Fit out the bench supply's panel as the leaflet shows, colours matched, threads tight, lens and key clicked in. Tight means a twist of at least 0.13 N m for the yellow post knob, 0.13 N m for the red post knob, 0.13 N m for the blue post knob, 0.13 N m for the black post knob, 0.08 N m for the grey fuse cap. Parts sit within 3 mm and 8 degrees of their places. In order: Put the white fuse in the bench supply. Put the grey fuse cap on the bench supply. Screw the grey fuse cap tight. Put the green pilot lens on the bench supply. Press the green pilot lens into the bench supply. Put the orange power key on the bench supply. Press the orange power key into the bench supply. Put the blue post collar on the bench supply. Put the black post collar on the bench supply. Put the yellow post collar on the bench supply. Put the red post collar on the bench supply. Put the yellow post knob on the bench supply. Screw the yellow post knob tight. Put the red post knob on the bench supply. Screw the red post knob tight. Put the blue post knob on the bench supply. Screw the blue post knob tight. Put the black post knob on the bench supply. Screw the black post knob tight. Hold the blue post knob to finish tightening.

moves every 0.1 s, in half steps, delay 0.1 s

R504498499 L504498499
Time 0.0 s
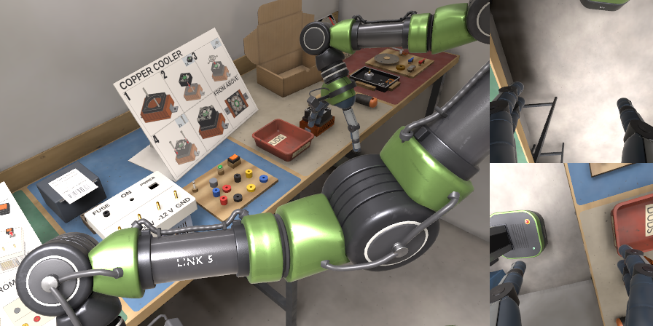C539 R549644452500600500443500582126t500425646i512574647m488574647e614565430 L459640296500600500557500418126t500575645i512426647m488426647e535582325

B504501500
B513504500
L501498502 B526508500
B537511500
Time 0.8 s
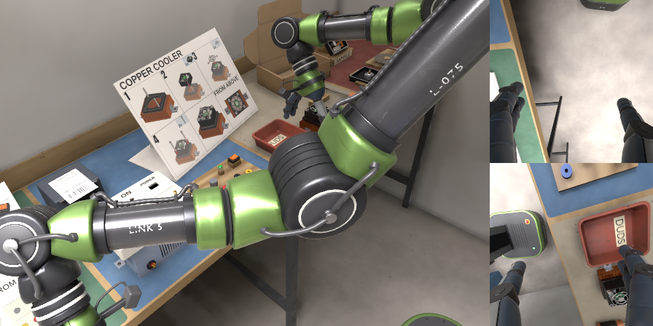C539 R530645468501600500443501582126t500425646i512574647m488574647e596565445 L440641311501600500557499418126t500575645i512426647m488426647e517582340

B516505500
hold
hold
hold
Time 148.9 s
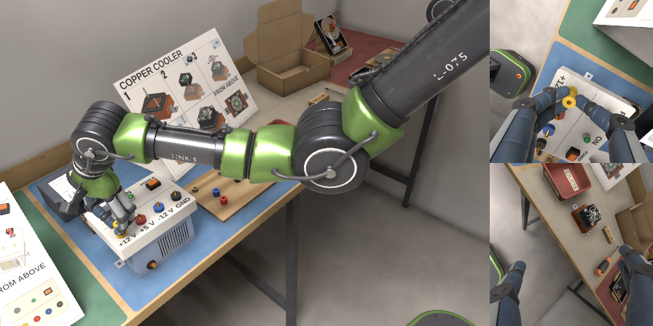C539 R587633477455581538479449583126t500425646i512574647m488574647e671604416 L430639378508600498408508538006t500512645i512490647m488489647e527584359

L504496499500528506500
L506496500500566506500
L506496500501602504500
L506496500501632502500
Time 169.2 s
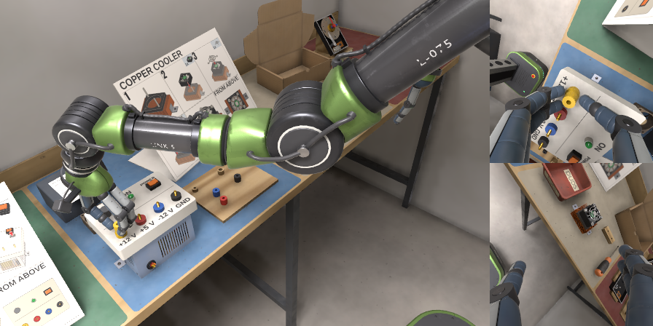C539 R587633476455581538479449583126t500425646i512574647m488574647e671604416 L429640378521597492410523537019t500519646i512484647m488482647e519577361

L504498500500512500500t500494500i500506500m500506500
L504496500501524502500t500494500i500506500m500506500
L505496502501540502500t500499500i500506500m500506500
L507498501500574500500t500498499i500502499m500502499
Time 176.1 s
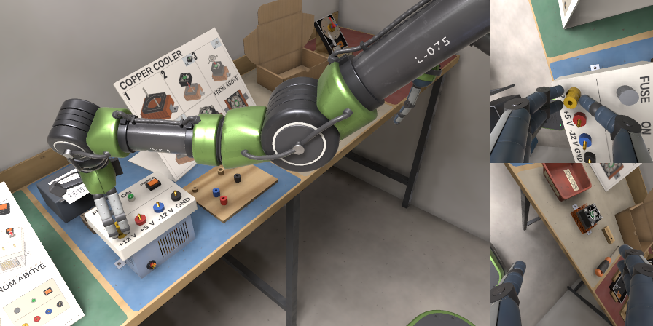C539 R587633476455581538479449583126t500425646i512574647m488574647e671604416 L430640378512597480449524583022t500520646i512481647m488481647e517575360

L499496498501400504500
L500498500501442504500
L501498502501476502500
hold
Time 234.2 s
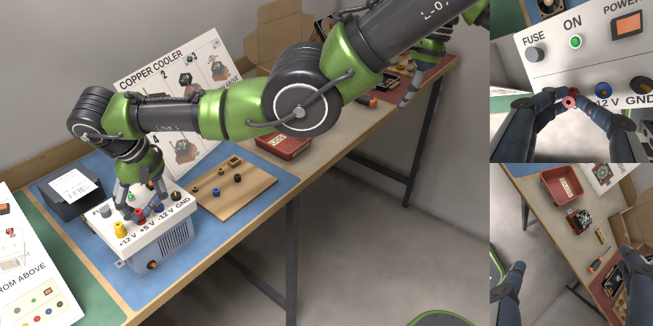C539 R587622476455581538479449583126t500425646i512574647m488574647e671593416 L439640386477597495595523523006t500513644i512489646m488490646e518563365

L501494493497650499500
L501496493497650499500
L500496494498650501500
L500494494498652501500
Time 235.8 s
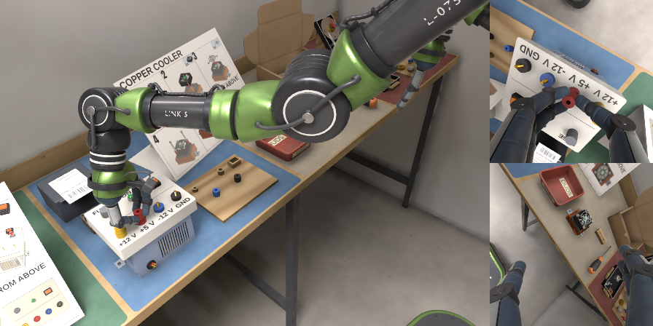C539 R587622476455581538479449583126t500425646i512574647m488574647e671593416 L438640385509597521464522410007t500513644i512489646m488489646e522568367

L506496500501446502500t500501500i500499500m500499500
L508496499500408500500t500502500i500498500m500498500
L511496500500378500500t500503500i500496500m500497500
L511496500500364500500t500503500i500496500m500497500
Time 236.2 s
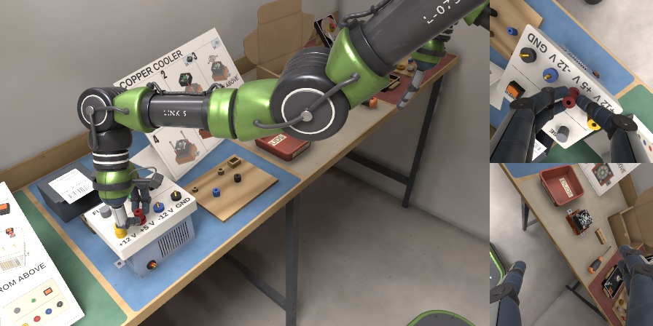C539 R587622476455581538479449583126t500425646i512574647m488574647e671593416 L438640385502597523491523403011t500515645i512487646m488487646e522567367

L509498501500358500500
L507496501500358500500i500498500m500499499
L509498501499358498500t500501500i500498500m500498500
L509496501499358498500t500501500i500498500m500497500
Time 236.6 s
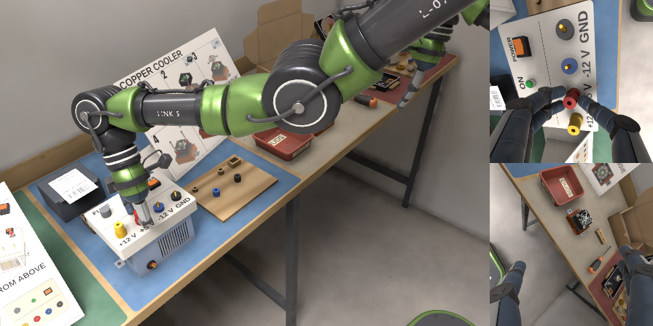C539 R587622476455581538479449583126t500425646i512574647m488574647e671593416 L439640386484597517567523430017t500518645i512484646m488484646e518564367

L507496501499358498500t500502500
L506496504499358498500
L506498504502358499500
L504496505502358499500
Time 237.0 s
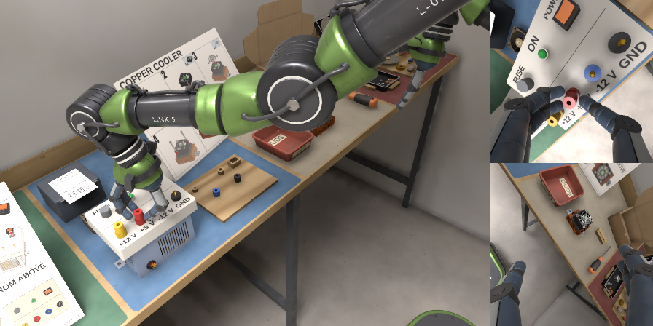C539 R587622476455581538479449583126t500425646i512574647m488574647e671593416 L439640386477597501597523496020t500519645i512482646m488482646e517563366

L503496503502358499500
L503496503502358499500
L501498504502358499500
L500498504502358499500
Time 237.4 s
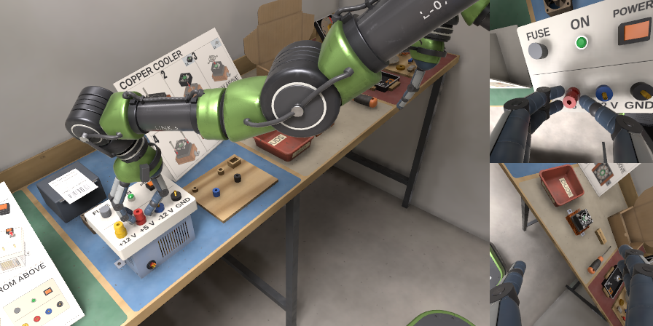C539 R587622476455581538479449583126t500425646i512574647m488574647e671593416 L439640387483597485573523564021t500520645i512482646m488482646e519565364

L500498504502358499500
L499498503502358499500
L498496501500358500500
L497496499501358502500
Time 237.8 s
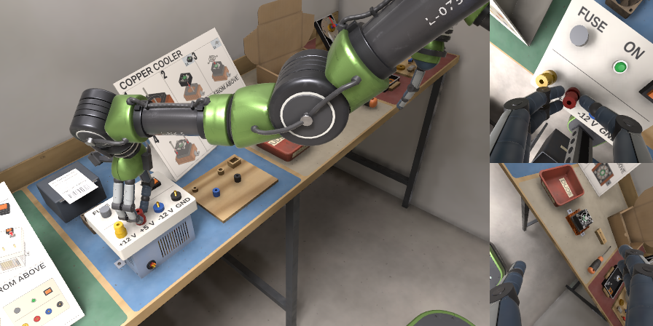C539 R587622476455581538479449583126t500425646i512574647m488574647e671593416 L438640387499597477508523597021t500520645i512482646m488482646e521567363

L497496499501358502500
L497498499501358502500
L499498498501358502500
L499498498501364502500
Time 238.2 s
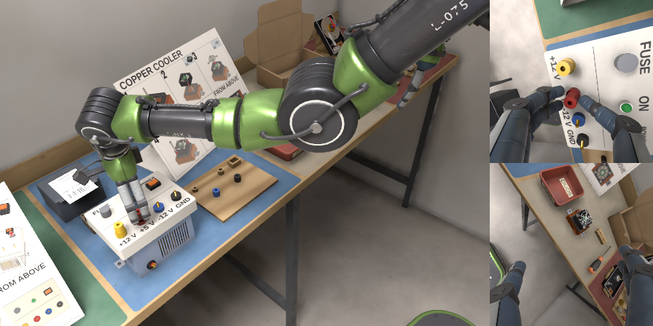C539 R587622476455581538479449583126t500425646i512574647m488574647e671593416 L438640386514597481446524581021t500520645i512482646m488482646e523570363

L500496500501400504500
hold
L503496501501476502500
hold
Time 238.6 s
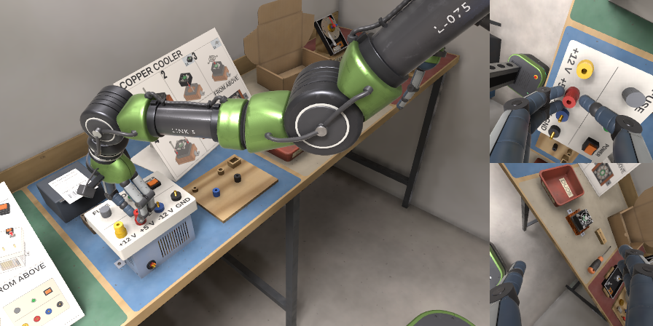C539 R587622476455581538479449583126t500425646i512574647m488574647e671593416 L438640387520597490413522543021t500520645i512482646m488482646e525571364

hold
L502498499
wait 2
L504498499500502500500t500497500i500503500m500503500
L504498499500504500500i500504500m500504500
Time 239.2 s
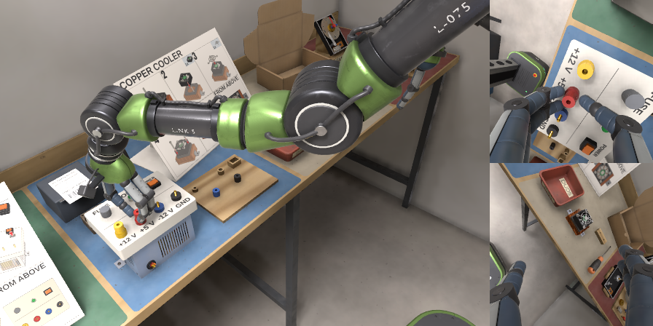C539 R587622476455581538479449583126t500425646i512574647m488574647e671593416 L438640387520597491412522541021t500520645i512482646m488482646e525571364

L504498499500508500500t500496500
L504498500500512500500t500496500i500504500m500504500
L504496500500524500500i500504500m500504500
L505496502500540500500t500496500m500504500
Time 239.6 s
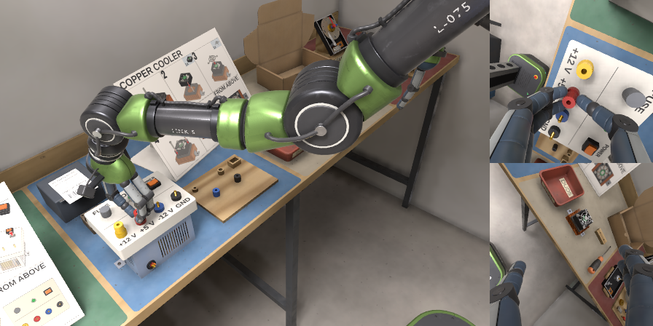C539 R587622476455581538479449583126t500425646i512574647m488574647e671593416 L438640387520597490414523545012t500515645i512487646m488486646e525571364

L507498501500574500500t500501500i500504500m500504500
L508498503500608500500t500499500i500501500m500501500
L510498503500634500500t500495498i500504499m500503499
L508498503500646500500t500488495i500506497m500505497
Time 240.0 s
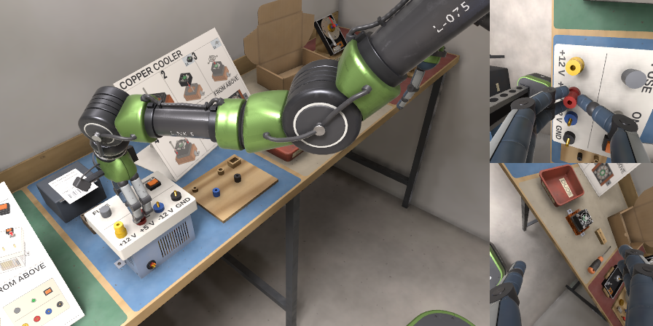C539 R587622476455581538479449583126t500425646i512574647m488574647e671593416 L438640387515597482438523575011t500516646i512488647m488489647e525571363

L510498503502650499500t500486494i500508496m500508496
L511496500502650499500m500507497
L510496498502650499500i500508497
L510496498502650499500
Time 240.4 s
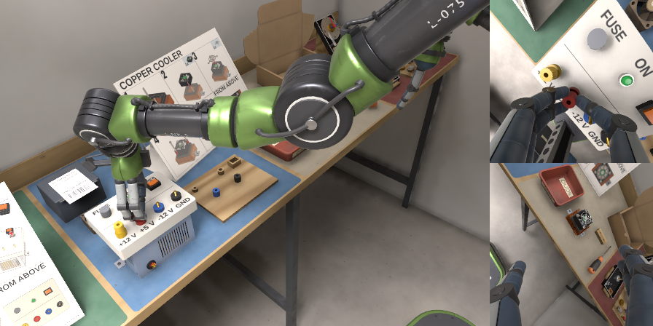C539 R587622477455581538479449583126t500425646i512574647m488574647e671593416 L439640387495597477521523595007t500513644i512489646m488490645e522568364

L509496496502650499500
L509496494501650497500
L508494493499650498500
L506494493499652498500
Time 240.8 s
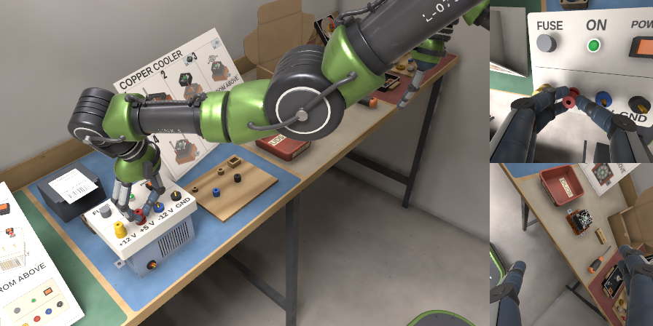C539 R587622476455581538479449583126t500425646i512574647m488574647e671593416 L439641387480597488583523550007t500513644i512489646m488490645e518564365

L506496493499652498500
L503494492499650498500
L503496492499650498500
L501496493500650500500
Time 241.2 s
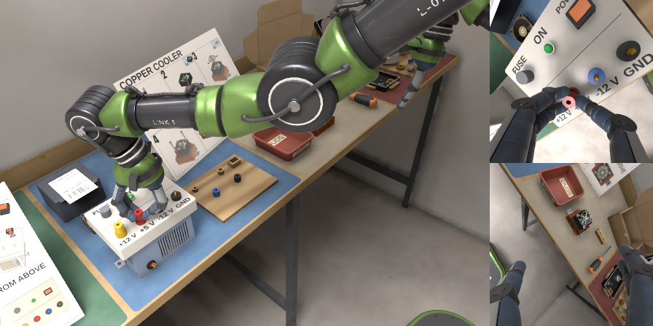C539 R587622476455581538479449583126t500425646i512574647m488574647e671593416 L439641386477597504596523484007t500513644i512489646m488490646e517563366

L500494494498650501500
L500494494498650501500
L499494496498652501500
L499496496498652501500t500489496i500509496
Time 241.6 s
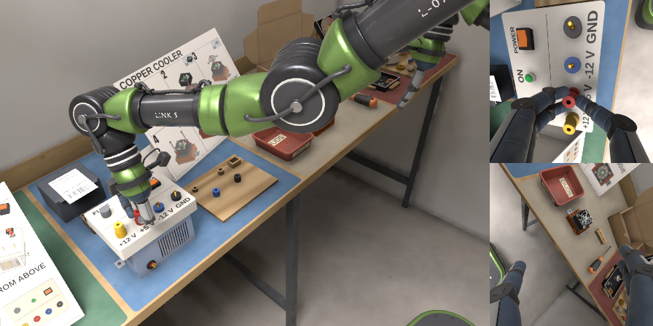C539 R587622476455581538479449583126t500425646i512574647m488574647e671593416 L439641385487597520555523419007t500513644i512489646m488490646e518564367

L497496499498652501500
L497494499498644501500
L499494498498606501500
hold
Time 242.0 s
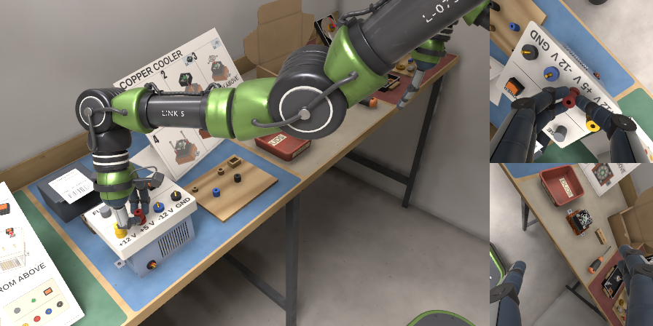C539 R587622476455581538479449583126t500425646i512574647m488574647e671593416 L438640385505597523480523405007t500513645i512489646m488490646e521566367

hold
hold
hold
hold
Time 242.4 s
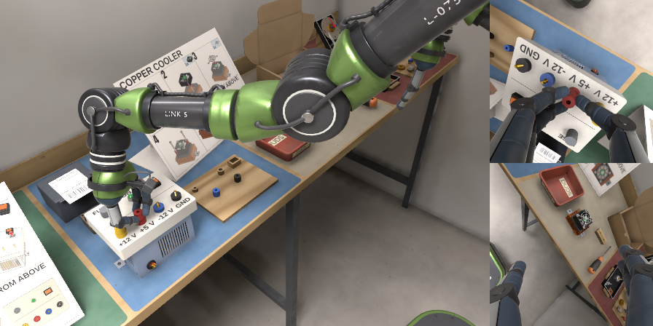C539 R587622477455581538479449583126t500425646i512574647m488574647e671593416 L438640385509597521464523410007t500513645i512489646m488490646e522568367

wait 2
L504496499500494500500t500495498i500505498m500504499
L506496498500484500500t500500499i500501500m500501500
L508496499500448500500t500502500i500499500m500499500
L510496498500410500500t500503500i500497500m500497500
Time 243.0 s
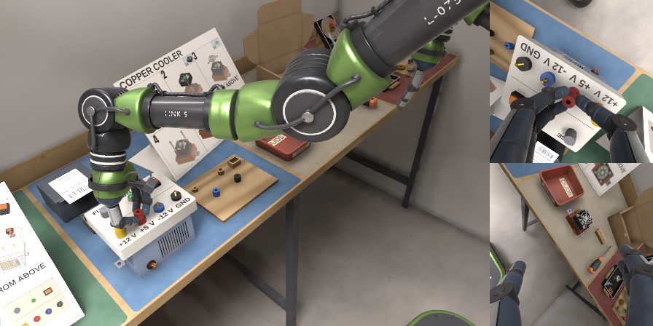C539 R587622476455581538479449583126t500425646i512574647m488574647e671593416 L438640385508597521468523408008t500514645i512488646m488489646e522568367

L510498498500378500500t500504500i500496499m500496499
L511498500500364500500i500496500
L509498501500360500500
L509496501499358498500t500499500m500499500
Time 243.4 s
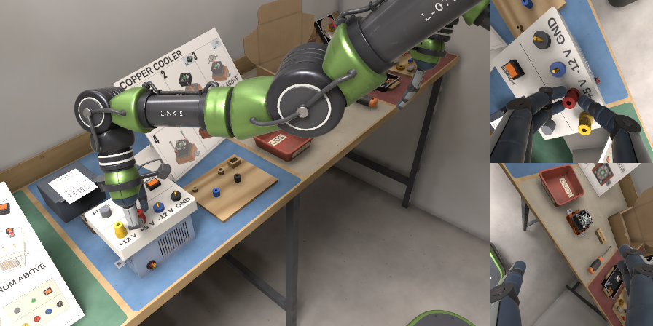C539 R587622476455581538479449583126t500425646i512574647m488574647e671593416 L439640386493597522527523407016t500518645i512485646m488485646e520566367

L509498501499358498500t500500501i500498500m500498500
L509496501499358498500t500501501m500497501
L508496503499358498500
L506496504499358498500i500499500
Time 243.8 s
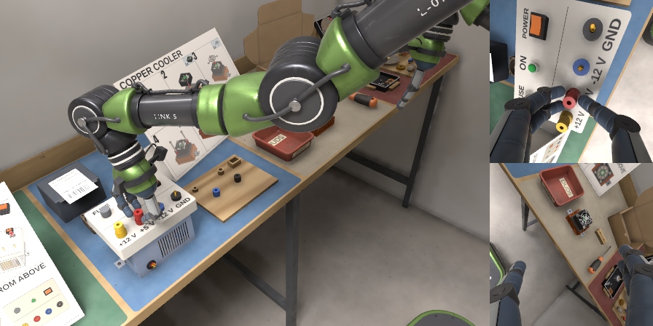C539 R587622476455581538479449583126t500425646i512574647m488574647e671593416 L439640386480597512584523452018t500518645i512483646m488483646e518563367

L506498504499358498500t500501500
L504498505500358500500
L503496503502358499500
L503496503502358499500
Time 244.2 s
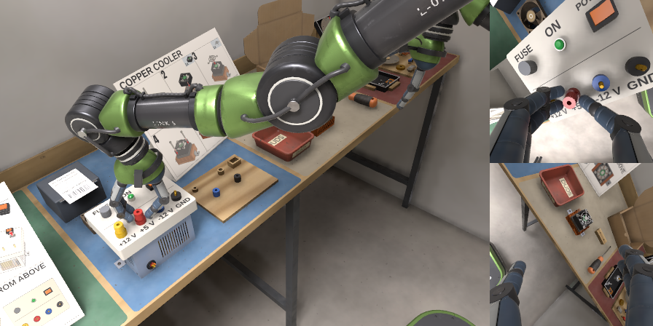C539 R587622476455581538479449583126t500425646i512574647m488574647e671593416 L439640387478597492592523532020t500519645i512482646m488482646e517563365

L501496504502358499500
L500496504502358499500
L500498504502358499500
L499498503503358501500
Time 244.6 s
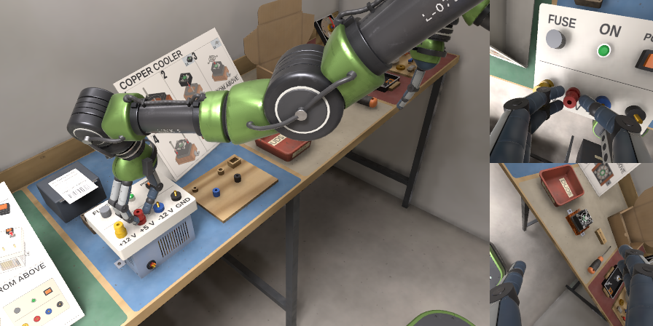C539 R587622476455581538479449583126t500425646i512574647m488574647e671593416 L439640387490597479544523587020t500519645i512482646m488482646e520566364

L498498501501358502500
L497496499501358502500
L497498499501358502500
L497496499501358502500
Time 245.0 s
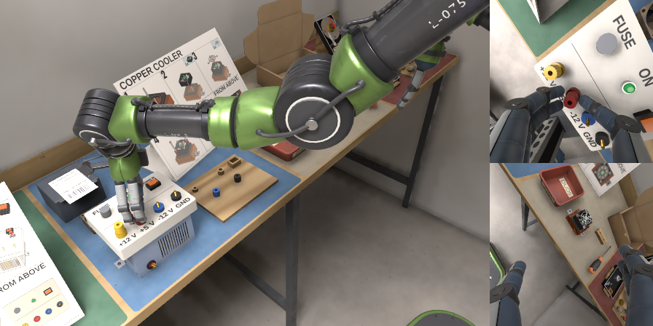C539 R587622476455581538479449583126t500425646i512574647m488574647e671593416 L438640387507597478471523593020t500519645i512482646m488482646e523569363

L499498498501358502500
L499498498501364502500
L500498500501400504500
L500496500
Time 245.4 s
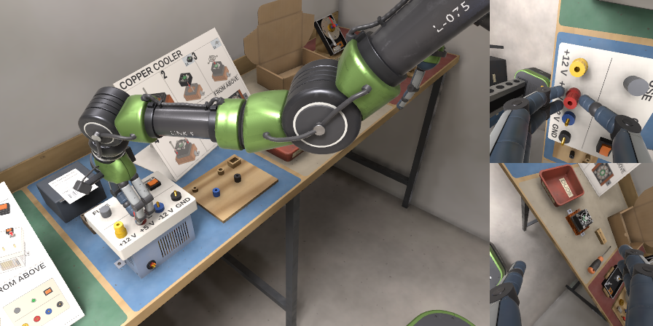C539 R587622476455581538479449583126t500425646i512574647m488574647e671593416 L438640386520597488417523550020t500519645i512482646m488482646e525571364

L503496501501476502500
hold
hold
hold
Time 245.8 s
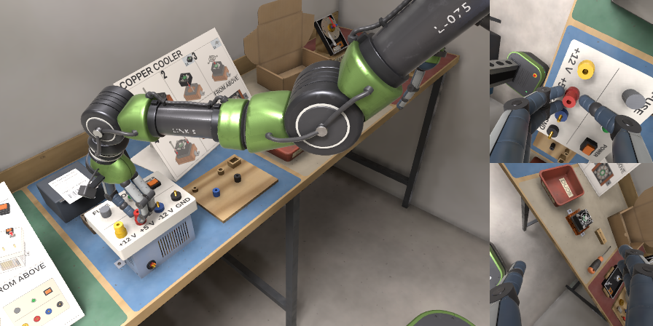C539 R587622476455581538479449583126t500425646i512574647m488574647e671593416 L438640387520597491412522541020t500519645i512482646m488482646e526571364

L502498499500502500500t500496500i500503500m500504500
L502498499500504500500t500495500i500504500m500505500
L504498499500508500500
L504498499500512500500t500495500i500504500m500505500
L504498500500524500500t500498500i500504500m500505500
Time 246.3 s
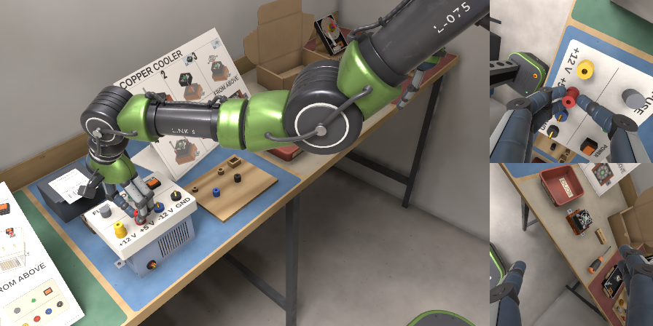C539 R587622476455581538479449583126t500425646i512574647m488574647e671593416 L438640387520597490412522543013t500515645i512485646m488486647e525571364

L504498500500540500500t500501500i500504500m500505500
L507498501500574500500t500498499i500499500m500501499
L508498503500604500500t500489496i500506498m500506497
L508498503500628500500t500480491i500511495m500511495
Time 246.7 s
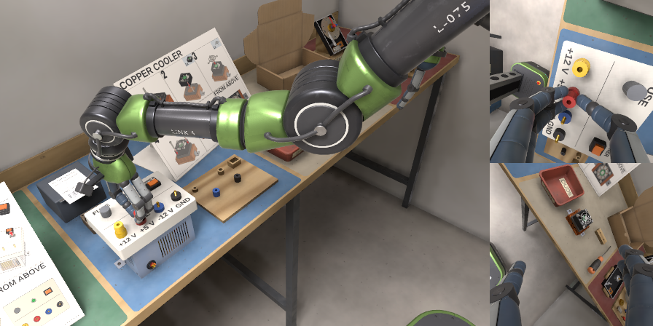C539 R587622476455581538479449583126t500425646i512574647m488574647e671593416 L438640387517597485426523564011t500516646i512487647m488489647e525571363

L508498503500636500500t500476488i500516493m500516493
L509496501502622499500t500477488i500516492m500516492
L509494501502600499500
L508494499502582499500t500479490
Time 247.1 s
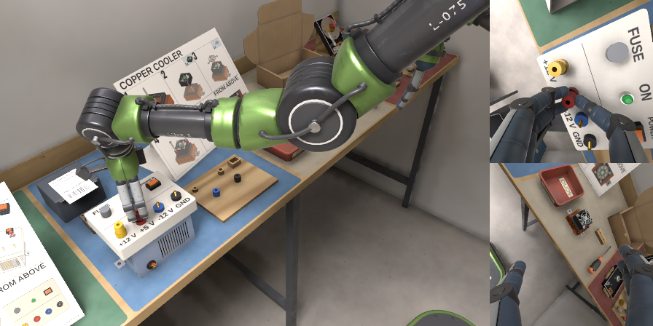C539 R587622477455581538479449583126t500425646i512574647m488574647e671593416 L438641387505597477476523594006t500512644i512488646m488490646e523569363

L508494499502572499500t500479489i500515493m500515493
L507494497500570500500
L507494497500568500500
L506494498500568500500
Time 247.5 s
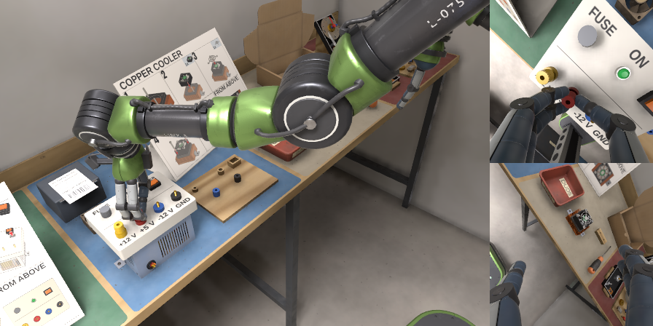C539 R587622476455581538479449583126t500425646i512574647m488574647e671593416 L439641387496597478518523596005t500512644i512488646m488491645e522568363

L506494498500568500500
L505494496500568500500
L503494497500568500500
L503494497500568500500
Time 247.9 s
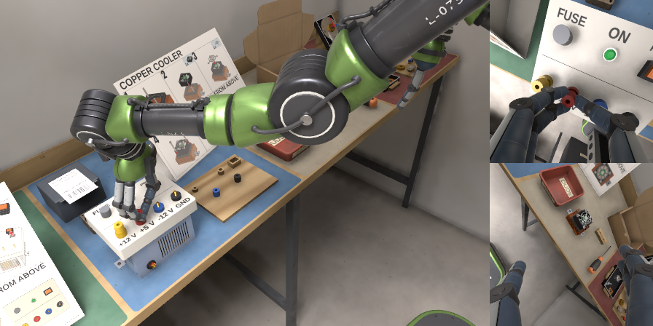C539 R587622476455581538479449583126t500425646i512574647m488574647e671593416 L439641387487597482555522581004t500511644i512487646m488493645e520566364

L503494497500568500500
L503494497498568501500
L503494497498568501500
L503494497498568501500i500518492m500511495
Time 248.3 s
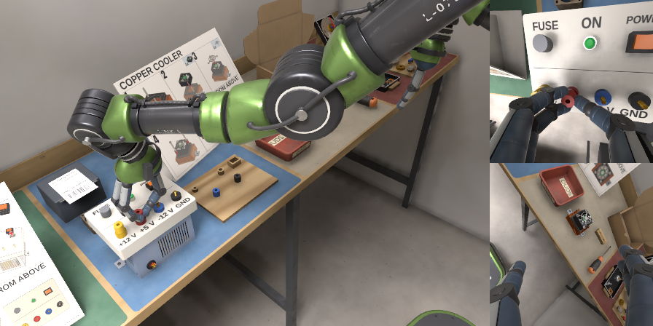C539 R587622476455581538479449583126t500425646i512574647m488574647e671593416 L440641387482598487577522559003t500511643i512487646m488494644e519565364

L503494497498570501500
L501494497498570501500
L501494497498568501500
L502494499500556500500t500481491i500519491m500509496
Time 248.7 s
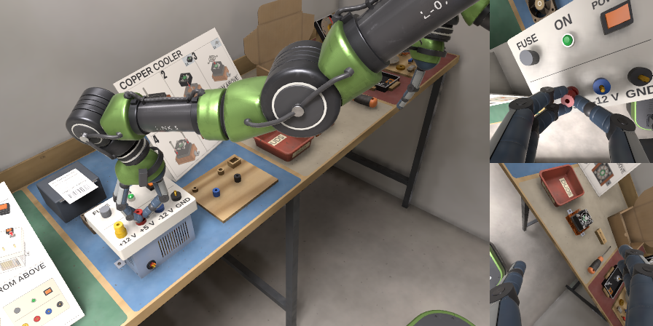C539 R587622476455581538479449583126t500425646i512574647m488574647e671593416 L440641386478597495595523523003t500511643i512486646m488495644e518564365

L500494500500542500500
L500494500498532501500
L501494502498526501500i500522490m500507497
L501494502498524501500
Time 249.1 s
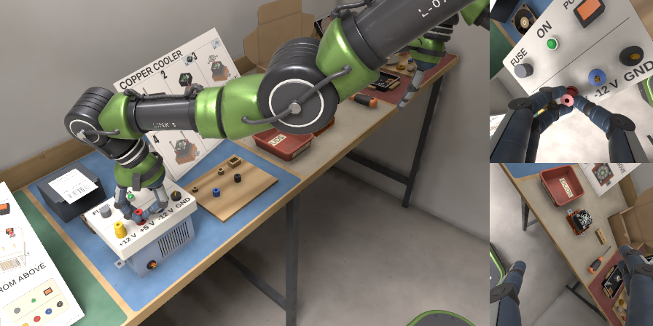C539 R587622476455581538479449583126t500425646i512574647m488574647e671593416 L440641386478598500598522501002t500510643i512485647m488497644e517563366

L501494502498526501500
L501496502501536502500i500523489m500505497
L501496502501550502500
L501496502501560502500m500503498
